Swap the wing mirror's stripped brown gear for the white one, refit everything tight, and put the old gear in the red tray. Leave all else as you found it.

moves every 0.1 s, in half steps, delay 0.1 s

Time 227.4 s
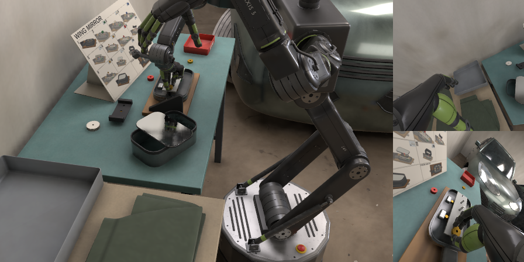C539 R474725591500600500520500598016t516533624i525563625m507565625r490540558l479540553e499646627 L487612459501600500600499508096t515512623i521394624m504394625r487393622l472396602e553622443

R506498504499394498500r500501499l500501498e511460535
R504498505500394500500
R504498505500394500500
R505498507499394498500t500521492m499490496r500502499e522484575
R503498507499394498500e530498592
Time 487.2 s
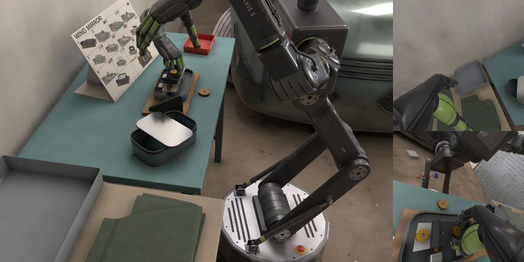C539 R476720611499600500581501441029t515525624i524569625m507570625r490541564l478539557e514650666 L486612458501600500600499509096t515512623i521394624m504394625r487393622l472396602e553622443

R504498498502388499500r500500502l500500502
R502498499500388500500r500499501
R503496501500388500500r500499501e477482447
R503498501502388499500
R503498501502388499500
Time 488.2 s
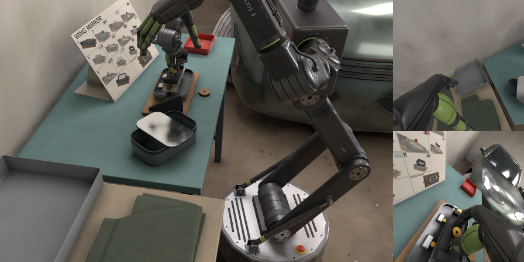C539 R477720611499600500512500599029t515525624i523569625m507570625r490540566l478539559e503643647 L486612457501600500600499509096t515512623i521394624m504394625r487393622l472396602e553622443

R503500503500390500500
R503498501500390500500e532474552
R503498501499390498500e544494570
R503498501499388498500t500503500i500497500m500495500e560518596
R502500504498390501500e575536605
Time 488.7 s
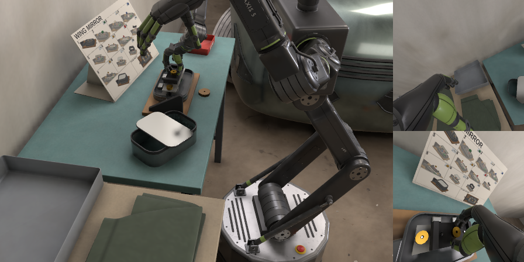C539 R477720610500600501414500551028t515525624i523568625m507569625r490540566l478539559e515639665 L486612457501600500600499509096t515512623i521394624m504394625r487393622l472396602e553622443

R502498504498390501500t500503500i500497500m500495500
R502500504500396500500t500503500i500496500m500495500
R502498504498402501500m499500500
R499498503497432499500t500503501i500501501m500501500
R500498500497472499500t500503501i500501500
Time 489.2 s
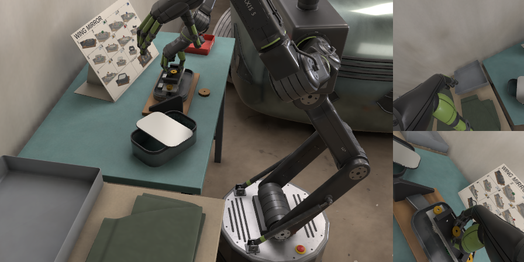C539 R477720611499600501405500469021t515529624i524566626m506564626r490540566l478539559e531642681 L486612458501600500600499509096t515512623i521394624m504394625r487393622l472396602e553622442

R500498500498494501500t500501500
Rt500506498i500495499m500495499
R501498502500502500500t501512496i499492498m499492497r500500497l501501498
R501500502500534500500t501510497i499494499m500494498e486520493
R501500502500580500500t501511497i499494499m500495498r500500497l501501497e462540478
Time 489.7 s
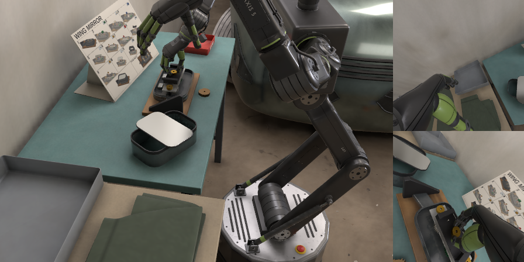C539 R477720611499600501406500466018t515531624i524564625m506563625r490540564l479539558e533642683 L486612458501600500600499509096t515512623i521394624m504394625r487393622l472396602e553622443

R500498500500606500500t501513496i499493498m500495498r500500497
R500498500501612502500t502516495i499492498m500494498l500500498
R500498500501612502500t502518494i499491497m500493497r500500497l500500498e417504416
R500498500503612501500t503520493i498490497m500492497r500500497l500500498e424500413
R498498501503612501500t503521492m499491496l500501498e436498415
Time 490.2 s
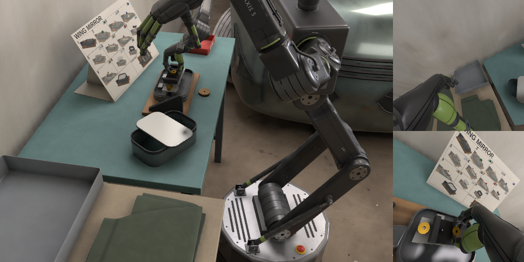C539 R477720611499600499419500558017t514531624i524563625m507563625r490540560l479540555e517648670 L486612457501600500600499509096t515512623i521394624m504394625r487393622l472396602e553622443

R499498503502612499500r500501497l500501498e448480412
R499496503502614499500t504521493l500501498e458462416
R499496503503614501500m500492497l500501498e470472432
R499496503501612502500e480488450
R500496504500612500500r500501499e486496464
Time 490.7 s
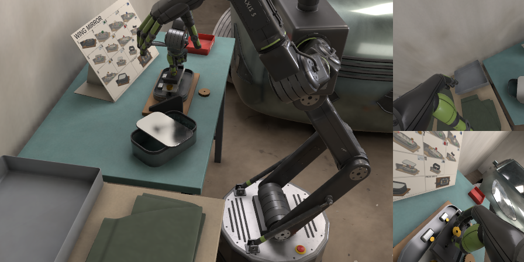C539 R477720610499600501509499600017t514531624i524563625m506562625r490541557l478542552e504643649 L486612457501600500600499509096t515512623i521394624m504394625r487393622l472396602e553622443

R500496504500614500500
R499496503500614500500
R500496504498612501500t505521493r499502499e504516514
R500496504499612503500
R500496504499614503500
